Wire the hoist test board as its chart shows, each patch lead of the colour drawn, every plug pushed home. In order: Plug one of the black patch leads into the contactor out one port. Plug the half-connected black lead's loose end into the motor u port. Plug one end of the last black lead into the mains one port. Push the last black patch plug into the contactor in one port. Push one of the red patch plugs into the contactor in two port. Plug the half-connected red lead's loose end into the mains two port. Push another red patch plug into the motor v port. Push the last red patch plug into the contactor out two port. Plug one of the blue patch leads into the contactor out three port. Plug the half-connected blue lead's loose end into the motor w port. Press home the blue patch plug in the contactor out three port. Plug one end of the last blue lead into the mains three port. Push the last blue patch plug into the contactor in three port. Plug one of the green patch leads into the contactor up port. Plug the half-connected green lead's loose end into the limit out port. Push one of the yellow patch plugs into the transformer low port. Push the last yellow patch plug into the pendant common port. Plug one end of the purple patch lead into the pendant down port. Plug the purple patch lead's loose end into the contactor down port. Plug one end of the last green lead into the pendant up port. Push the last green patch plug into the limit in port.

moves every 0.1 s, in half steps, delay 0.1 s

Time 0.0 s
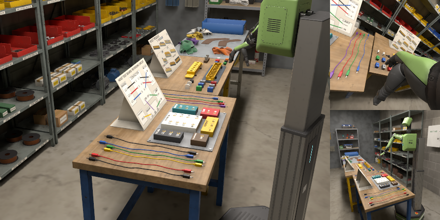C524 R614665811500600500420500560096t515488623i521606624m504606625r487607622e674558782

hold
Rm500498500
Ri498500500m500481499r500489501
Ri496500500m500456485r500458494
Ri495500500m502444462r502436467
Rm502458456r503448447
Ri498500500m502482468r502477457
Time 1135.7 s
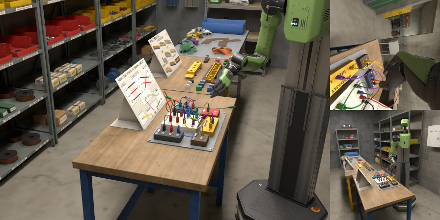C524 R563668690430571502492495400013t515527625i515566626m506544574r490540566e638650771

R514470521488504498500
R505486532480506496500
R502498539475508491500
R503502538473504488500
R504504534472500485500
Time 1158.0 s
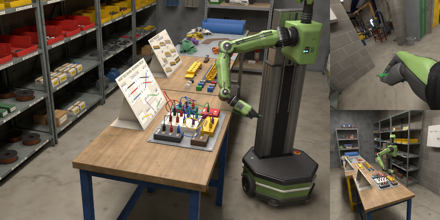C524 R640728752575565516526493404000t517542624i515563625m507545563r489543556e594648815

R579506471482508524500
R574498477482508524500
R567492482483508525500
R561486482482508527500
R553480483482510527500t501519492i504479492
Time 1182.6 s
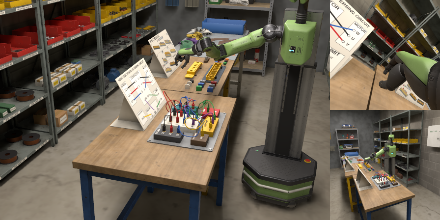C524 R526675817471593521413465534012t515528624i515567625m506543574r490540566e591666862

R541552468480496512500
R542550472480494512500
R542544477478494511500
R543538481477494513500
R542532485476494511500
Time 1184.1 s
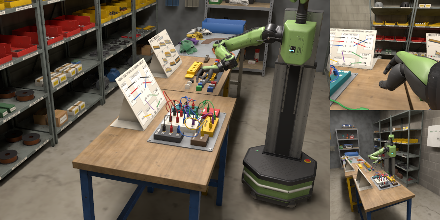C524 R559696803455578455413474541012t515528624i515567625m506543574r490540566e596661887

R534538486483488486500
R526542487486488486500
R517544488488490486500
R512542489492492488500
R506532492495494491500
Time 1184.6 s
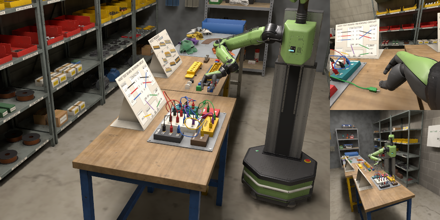C524 R565706799469575442407489535012t515528624i515567625m506543574r490540566e598662890

R502524494497496495500
R501514496
hold
R500500500500498500500
hold
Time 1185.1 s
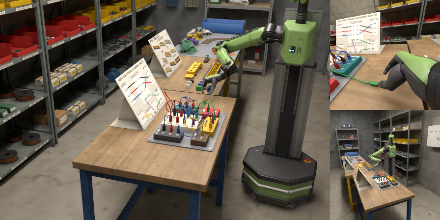C524 R566709798473575440406492533012t515528624i515567625m506543574r490540566e599664891

R500500500500500500500
hold
hold
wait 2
R501498498
hold
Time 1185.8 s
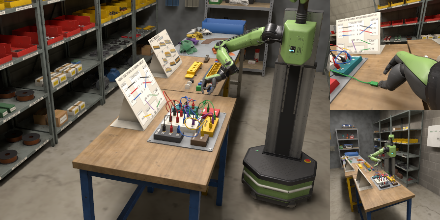C524 R566709798473575440406492533012t515528624i515567625m506543574r490540566e599664891

hold
hold
R498500496
R497502490498500499500
R496504489497500498500
R494504488496498499500
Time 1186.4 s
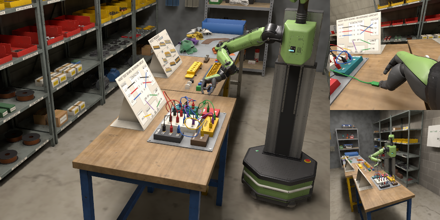C524 R565710796473575439406494533012t515528624i515567625m506543574r490540566e601667890

R493504487496498499500
R494504485496498499500
R492506484497500498500
R492506481496500499500
R493506479494498498500
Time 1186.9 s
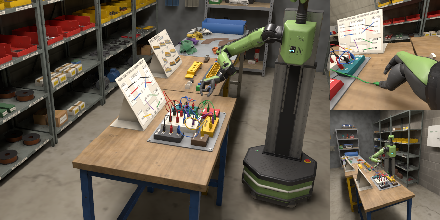C524 R563711792475573436405496532012t515528624i515567625m506543574r490540566e603673888

R495506481494498498500
R494508482497498498500
R497508482497498498500
R497508485497498498500
R497508488
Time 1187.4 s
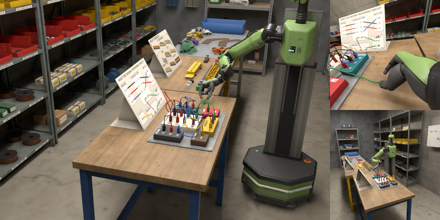C524 R562713787478571433405499531012t515528624i515567625m506543574r490540566e606680885

R499510492
R499512494501500498500
R500514497501500498500
R502514501501500498500
R502514504503500500500
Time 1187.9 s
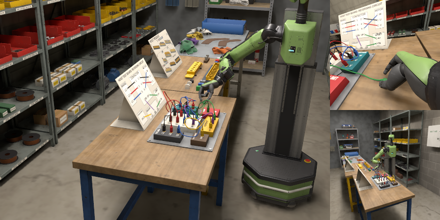C524 R562716786480572434405501530012t515528624i515567625m506543574r490540566e609683883

R502512504503500500500
R500510503503500500500
R500510503
R502508501501500498500
R502506501
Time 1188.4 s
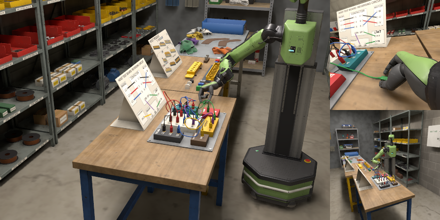C524 R562719787481574435405501530012t515528624i515567625m506543574r490540566e610684883

hold
R502502501
hold
R500502500502500501500
R500502500
hold
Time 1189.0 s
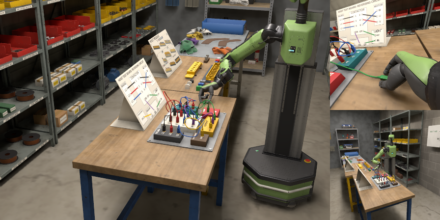C524 R563720787481574436405501530012t516528624i515566625m506543574r490540566e610684883

R500502500500500500500t499504500i500496500
Rt499505500
Ri500495500
Rt499505500i500495500
Rt499505500i500495500
Rt499505500i500495500
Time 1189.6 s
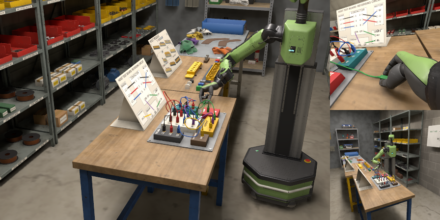C524 R563720787481574436405501530005t516533625i515561626m506544574r490540566e610684883

Rt499505500i501494500
Rt500505498i501494498
Rt500514495i502487495m500500497r500500498
Rt501522491i503479491r500500497
Rt501524490i504479490m500500497
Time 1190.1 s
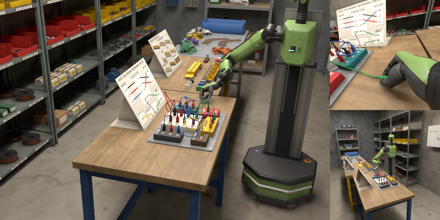C524 R563720787481574436405501530001t516535625i516558625m506544573r490540565e610684883

Ri504478491m500500497r500500497
R500498500m500500497r500500497
R499496502m500500497
R499494502497500500500t501518493i501480491m500500497r500500497
R502492501t503511497i499486495m500500497
